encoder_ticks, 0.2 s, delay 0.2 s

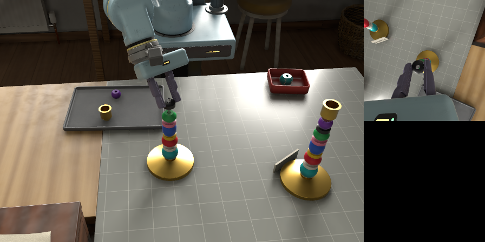R joints -7 40 -33 86 54 57 80, 717 -70 189, 54 29 -79, 46 -89 -1, 25. Torso joints 449. Camera 1293 -91 656, -74 8 -67, 10 100 0
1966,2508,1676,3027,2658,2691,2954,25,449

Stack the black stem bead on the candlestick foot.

1961,2523,1669,3040,2689,2679,2928,36,449
